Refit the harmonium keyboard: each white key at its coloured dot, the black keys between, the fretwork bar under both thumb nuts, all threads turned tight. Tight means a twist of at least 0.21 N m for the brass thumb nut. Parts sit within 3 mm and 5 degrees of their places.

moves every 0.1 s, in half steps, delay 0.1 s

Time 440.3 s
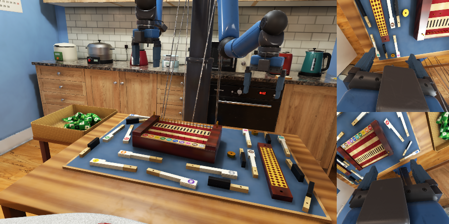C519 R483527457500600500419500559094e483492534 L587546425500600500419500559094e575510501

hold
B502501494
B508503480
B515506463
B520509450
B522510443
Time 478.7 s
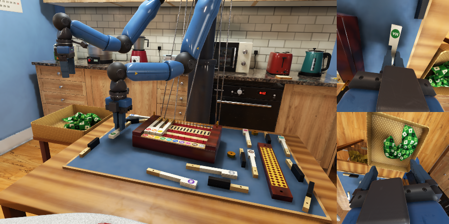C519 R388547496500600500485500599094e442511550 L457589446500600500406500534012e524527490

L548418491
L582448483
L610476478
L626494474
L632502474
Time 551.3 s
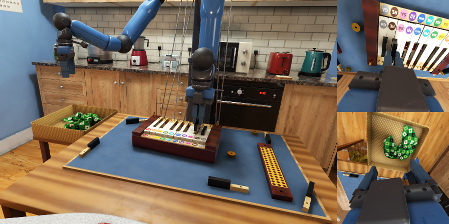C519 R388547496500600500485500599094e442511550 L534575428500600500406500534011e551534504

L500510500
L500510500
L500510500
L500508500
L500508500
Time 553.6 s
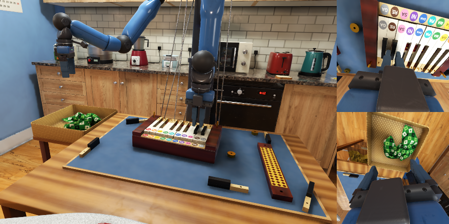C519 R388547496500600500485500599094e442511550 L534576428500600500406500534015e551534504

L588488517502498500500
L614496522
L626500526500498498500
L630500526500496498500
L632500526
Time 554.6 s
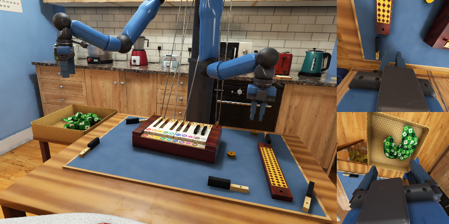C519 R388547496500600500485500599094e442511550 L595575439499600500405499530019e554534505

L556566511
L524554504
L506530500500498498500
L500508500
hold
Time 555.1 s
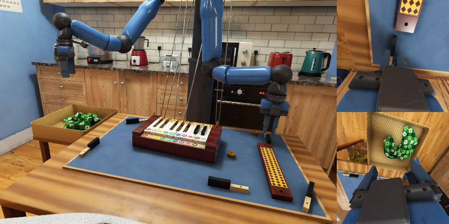C519 R388547496500600500485500599094e442511550 L609589441499600500404499529019e557533502

hold
hold
L500506500
L500512500
L500516500
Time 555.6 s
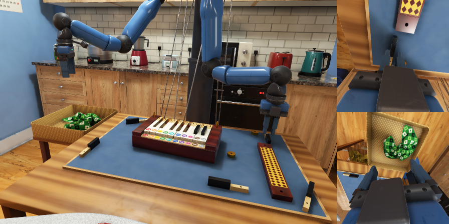C519 R388547496500600500485500599094e442511550 L609590441500600500404500529019e557533502

L500516500
L500514500
L500510500
L500506500
L500504500500498500487
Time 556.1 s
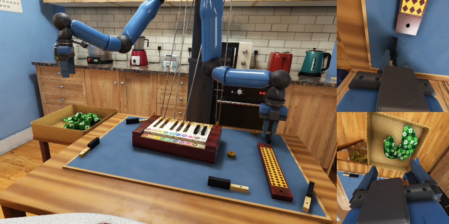C519 R388547496500600500485500599094e442511550 L609594441500600500404500529019e557533502

hold
hold
hold
hold
hold
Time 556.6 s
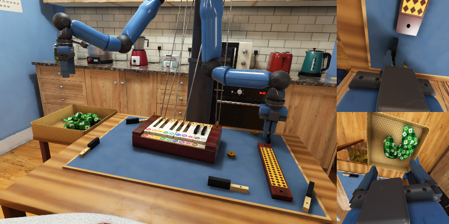C519 R388547496500600500485500599094e442511550 L609594441500600500404500528011e557533502

L500494502
L500470502
L498440500
L490412498
L474398498502502500500
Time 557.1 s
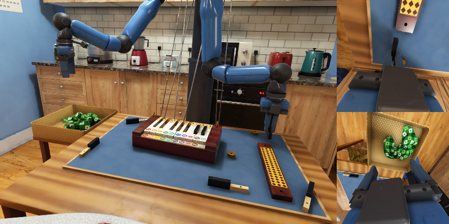C519 R388547496500600500485500599094e442511550 L608585441500600500404500528011e557533502

L440418495
L404448489500502500500
L382476486
L370492486500502502500
L368500486500504502500
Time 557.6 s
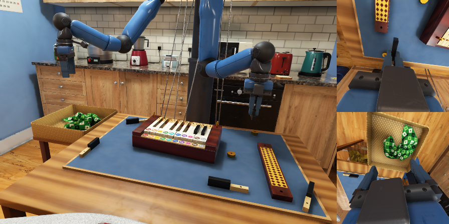C519 R388547496500600500485500599094e442511550 L585569439501600500405501530011e553534507

L368502486
L368502486500502502500
L368502486500504502500
L366502486
L368506486500502504500
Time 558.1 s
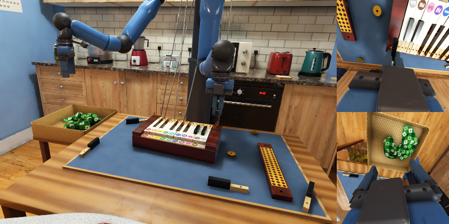C519 R388547496500600500485500599094e442511550 L549569436502600500406502533011e552534512

L386514486
L410524489500502502500
L446524493
L476520500
L492512500
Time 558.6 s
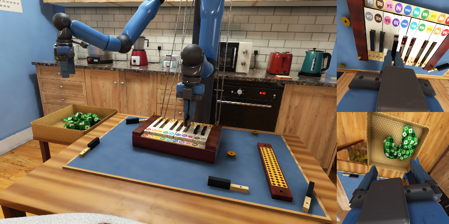C519 R388547496500600500485500599094e442511550 L525573433501600500406501534011e552534506

hold
hold
hold
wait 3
L500502500
L500504500
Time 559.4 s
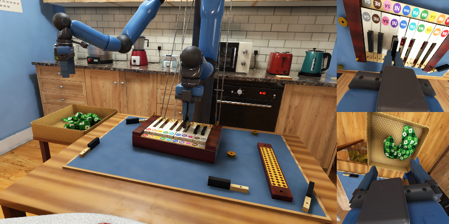C519 R388547496500600500485500599094e442511550 L525574433500600500406500534011e552534506

L500506498500498500500
L500508500
L500508500
L500510502
L500510502
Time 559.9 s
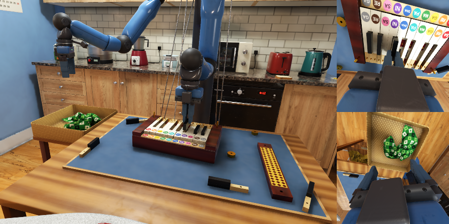C519 R388547496500600500485500599094e442511550 L525576433500600500406500533011e552534506

L500510500
L500510500
L500510500
L500510500
L500510500
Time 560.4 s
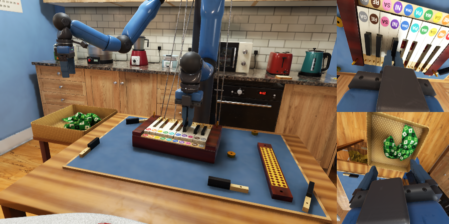C519 R388547496500600500485500599094e442511550 L525579433500600500406500533011e552534507

L500508502
hold
L500500500500500500510
L500498500500500500504
hold
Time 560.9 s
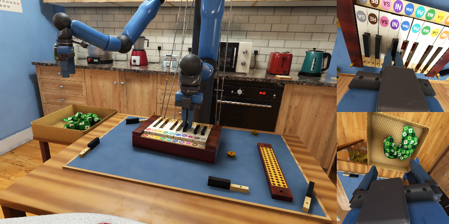C519 R388547496500600500485500599094e442511550 L525581433500600500406500533011e552534507

L500500500
hold
hold
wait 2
L500488500
L502478500
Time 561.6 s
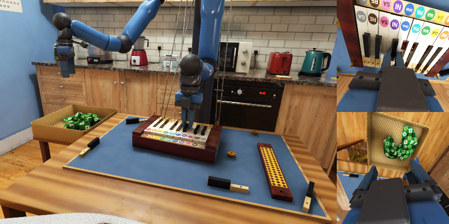C519 R388547496500600500485500599094e442511550 L525581433500600500406500533015e552534507

L508480492500492500500
L520486480500478500504
L545490459500452500500
L569490435500428500500
L583488419500412500500
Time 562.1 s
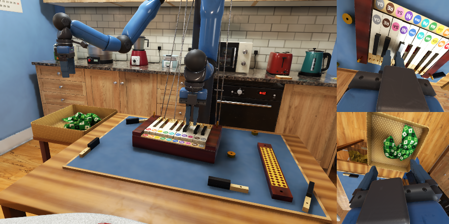C519 R388547497500600500485500599094e442511550 L530577428500600500401500514019e551534503

L591482411500404500500
L593476411500402500500
L595472411500400500500
L595470411500400498500
L593470411500400498500
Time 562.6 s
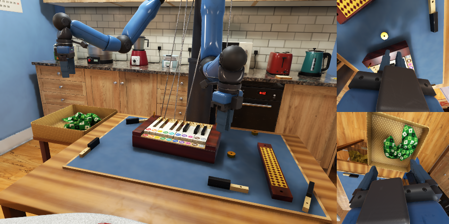C519 R388547496500600500485500599094e442511550 L554571404499600501428500431019e553530481

L593470409498400498500
L593470409498402498500
L593472409498402500500
L591476411500402500500
L583482419500410498500
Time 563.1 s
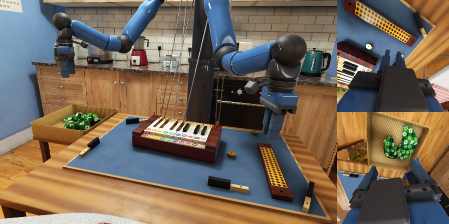C519 R388547496500600500485500599094e442511550 L580564378499600500516500401019e564516455

L575488429498420498500
L561492443498436498500
L541494459498454498500
L522498474498474500500
L506500490498492500500
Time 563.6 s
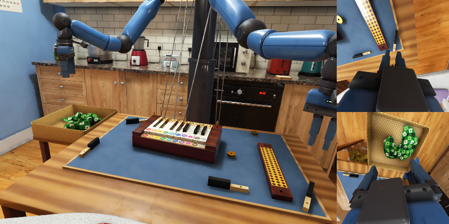C519 R388547496500600500485500599094e442511550 L599561360500600501576500435019e575494436

hold
hold
L500498500500500500500
R500504500 L500504500
R500514500e500514500 L500516500e500514500
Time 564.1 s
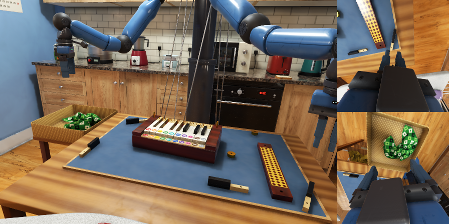C519 R388547496500600500485500599094e442511550 L600561359500600500578500438019e576491435

R500528500e500532500 L500530500e500534500
R500540500e500542500 L500540500e500542500
R500550500e502544502 L500548498e500538498
R500550500e502544502 L500548500e500538498
R500544500e500542500 L500544502e500540500
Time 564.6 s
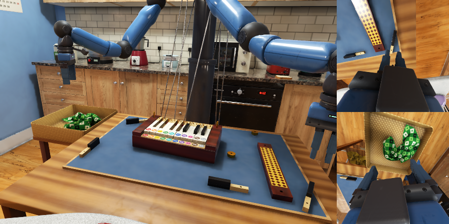C519 R388556496500600500485500599094e442520550 L600570359500600500578500438019e576499434

R500538502e500540500 L500540502e500542500
R500538502e500540500 L500538500e500540500
R500538500e500540500 L500538500e500540500
R500540500e500540500 L500540500e500540500
R500538500e500540500 L500538500e500542500
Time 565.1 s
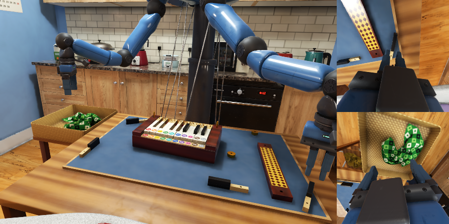C519 R388568496500600500485500599094e442531550 L600582359500600500578500438019e576510434

R500532500e500540500 L500532500e500544502
R500520500e498532498 L500522500e498540502
hold
hold
hold
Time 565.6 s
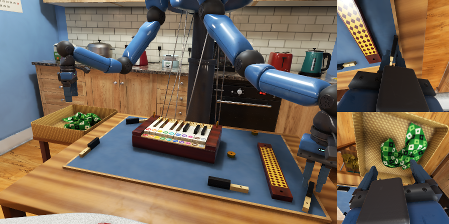C519 R388575496500600500485500599094e442540550 L600589359500600500578500438019e576520435

hold
hold
L500506500
L500512500
L502516500
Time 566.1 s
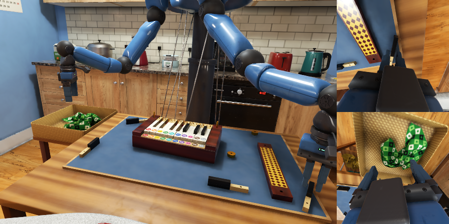C519 R388575496500600500485500599094e442540550 L600590359500600500578500438019e576520434

L502516502
L500514502
L500510500
L500506498
hold
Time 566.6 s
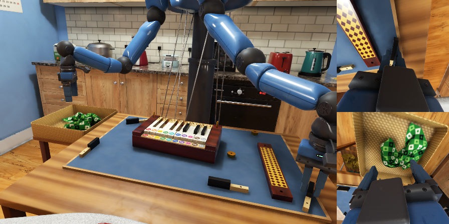C519 R388575496500600500485500599094e442540550 L600594359500600500578500438019e576518434

hold
L500500502500500500487
hold
hold
hold
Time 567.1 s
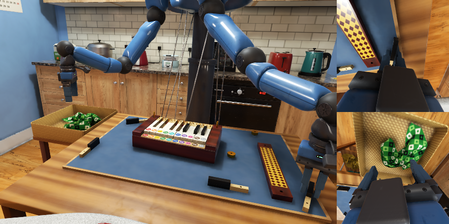C519 R388575496500600500485500599094e442540550 L600594359500600500578500438019e576518433

hold
hold
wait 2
R500496502 L500496500
R500486502e500486500 L500486500e500486500
R500472500e500470500 L500470500e500468500
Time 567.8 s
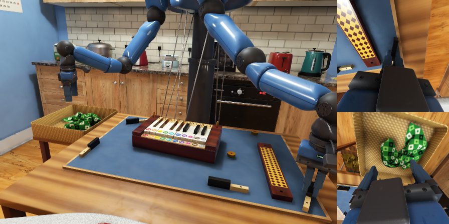C519 R388574496500600500485500599094e442540550 L600594359500600500578500438011e576518433

R502458500e500460500 L500456500e500462500
R502450502e500458498 L500448502e498466504
R500452502e498458498 L500450502e498466504
R500458500e500460500 L500460502e500460500
R500460500e500460500 L500462500e500460500
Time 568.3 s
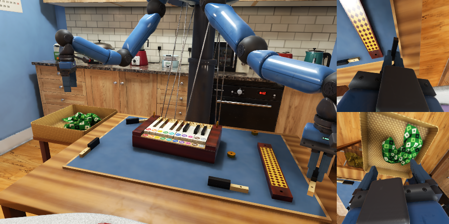C519 R388562497500600500485500599094e442529550 L600581359500600500578500438011e576509434

R500462500e500460500 L500460500e500460500
R500460500e500460500 L500460500e500458500
R500460502e500460500 L500460502e500460500
R500460502e500460500 L500460500e500460500
R500466500e502462500 L500464500e500458498
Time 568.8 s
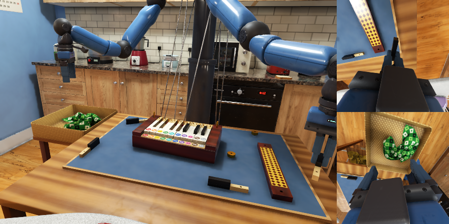C519 R388551496500600500485500599094e442518550 L600570359500600500578500438011e576497434

R500476500e502466502 L500474500e502456496
Re502482502 Le500474498
hold
hold
hold
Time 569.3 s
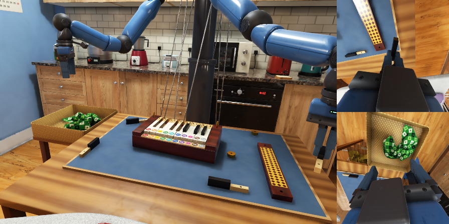C519 R388547497500600500485500599094e442511550 L600566359500600500578500438011e576489433

hold
L488498512500512500500
L474500526500526500500
L455504541500542500500
L443502553500556500500
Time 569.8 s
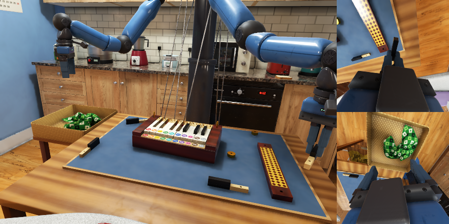C519 R388547496500600500485500599094e442511550 L596566363500600500569500427011e574497438

L433504563500566500500
L419506575502578500500
L409506583502588500500
L405508587502592500500
L405510587502594500500
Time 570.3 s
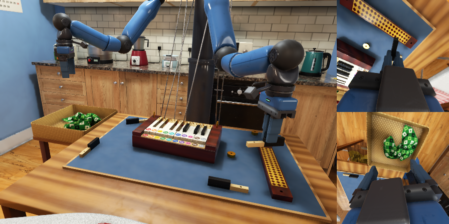C519 R388547496500600500485500599094e442511550 L575567382500600499503499400011e562519458

L407510587502594500500
L407510587502594502500
L405510587502594502500
L405510587502592500500
L405510587500592500500
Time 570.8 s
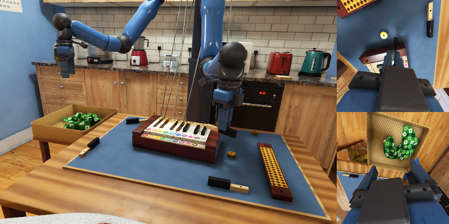C519 R388547496500600500485500599094e442511550 L549570407500600500424500435011e552530482

L405510587500594502500
L407508585502594502500
L413508579502586500500
L427512567502572500500
L445512549502554502500
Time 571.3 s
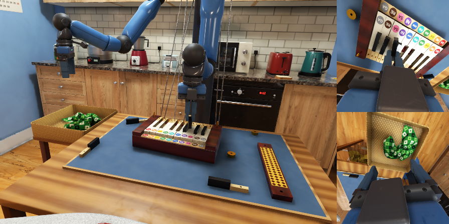C519 R388547497500600500485500599094e442511550 L524572430501600500401501514011e550534502

L470510526500530502500
L490508510500512500500
hold
hold
hold
L498500500
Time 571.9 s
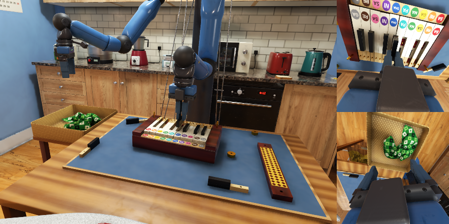C519 R388547496500600500485500599094e442511550 L519574435500600500406500534011e551534506

hold
hold
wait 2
L500502502
L500504502500498502500
L500508502
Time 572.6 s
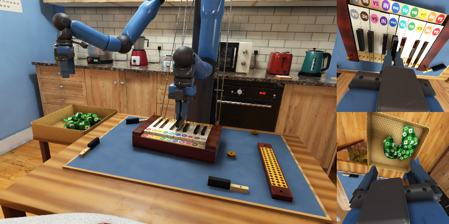C519 R388547496500600500485500599094e442511550 L518575435500600500406500534011e551534506

L500510500
L500510500
L500510500
L502514500
L502516502
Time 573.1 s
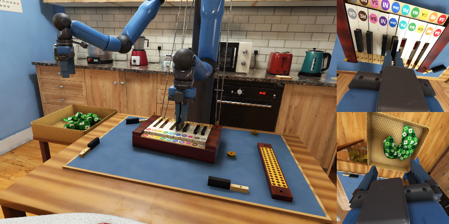C519 R388547497500600500485500599094e442511550 L518577435500600500406500533011e551534506

L502516502
L502496502
hold
hold
hold
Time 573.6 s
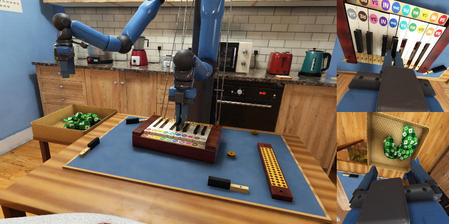C519 R388547496500600500485500599094e442511550 L518577435499600500406499533011e552534507

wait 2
L500498502
L500496502
hold
L500498500
hold
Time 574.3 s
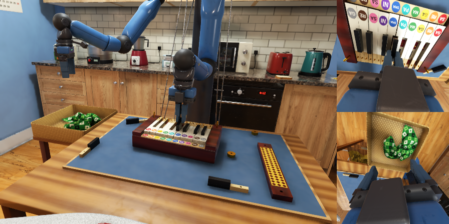C519 R388547496500600500485500599094e442511550 L518577436499600500406500533011e552534507

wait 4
L502498498
L502498496500502500500
L500500496
L500504498
L500506500
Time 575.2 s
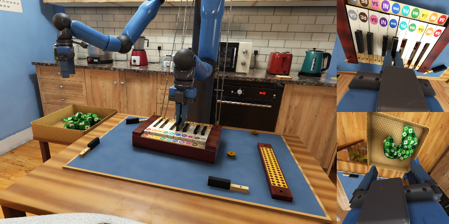C519 R388547496500600500485500599094e442511550 L518577435500600500406500534011e551534506

L500506500
L500506500
L500508500
L502510502
L502508502
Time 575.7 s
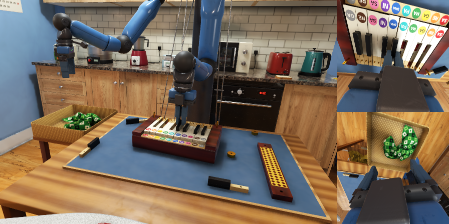C519 R388547496500600500485500599094e442511550 L518579435500600500406500534011e551534506

L500508504
L502508504
L502510506
hold
hold
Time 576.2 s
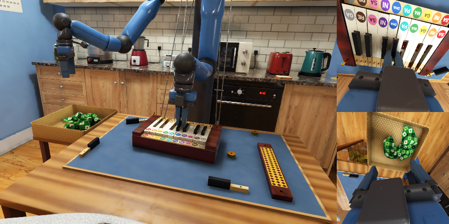C519 R388547497500600500485500599094e442511550 L519580435499600499406500534011e552534507

hold
hold
hold
L500500500500500500500
hold
hold
hold
L500500500500500500510
L500500500500500500504
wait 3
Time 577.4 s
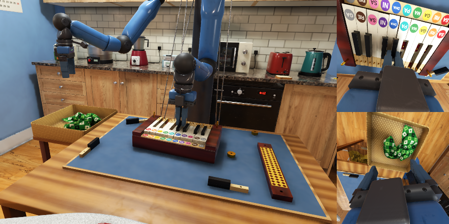C519 R388547496500600500485500599094e442511550 L519580435499600498406500534011e552534508

hold
hold
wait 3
L500494502502500500500
L502490502504502498500
L508490488504510498500
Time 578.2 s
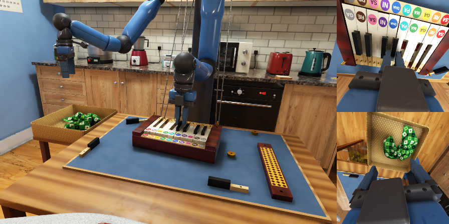C519 R388547496500600500485500599094e442511550 L519579435499600500406500534015e552534507

L517492466502524498504
L529496432500544498500
L548498395498562498500
L556502379500574500500
L556502375500578500500
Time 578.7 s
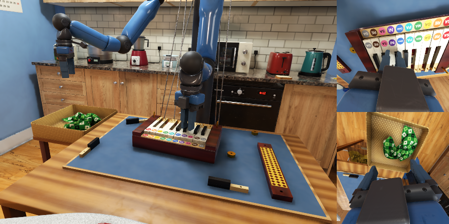C519 R387547497501600500485500599094e442511550 L525578418500600501426500568019e548533495

L552500377498578498500
L550496379498578498500
L548498379498580500500
L548504383498576500500
L542522401498562500500
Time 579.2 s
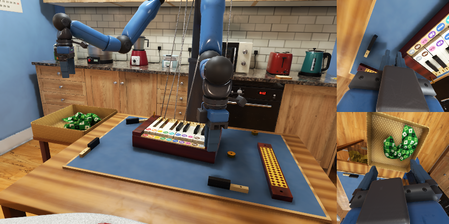C519 R388547497500600500485500599094e442511550 L539579384501600501492499600019e547523465

L533542421498550500500
L523548448498534500500
L510544474496518498500
L502530490496508498500
L500510498
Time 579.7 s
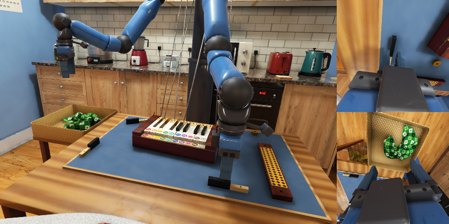C519 R388547496500600500485500599094e442511550 L546590368501600500526500596019e549509445

hold
hold
hold
L500506498
L500510496
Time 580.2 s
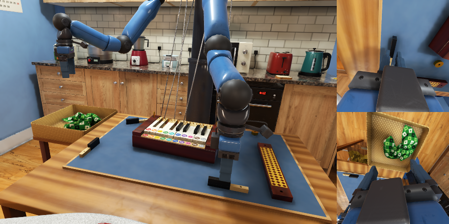C519 R388547496500600500485500599094e442511550 L546591368501600499527500596019e549509445

L502510496
L502510498
L500510500
L500508500
L500504500
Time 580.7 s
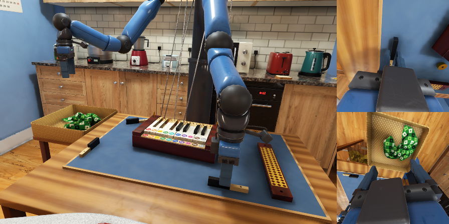C519 R388547496500600500485500599094e442511550 L546594367501600499527500596019e549506442

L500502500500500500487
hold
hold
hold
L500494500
